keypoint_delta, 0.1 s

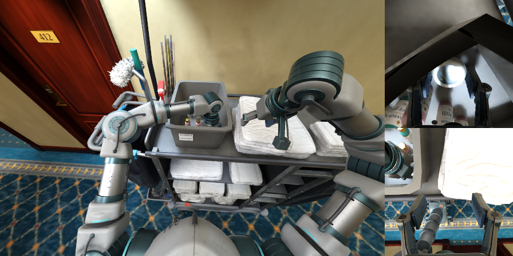R 210 306 298, 3 91 42, 100 0 -6, 70. L 85 519 397, 5 100 0, -69 3 -72, 51. Base. Head 3 48. Camera 1854, 0 75 67, 100 0 0

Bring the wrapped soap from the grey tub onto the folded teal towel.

R500500500499500499499499499 L500494500503500503495500495 B500500500 E499500
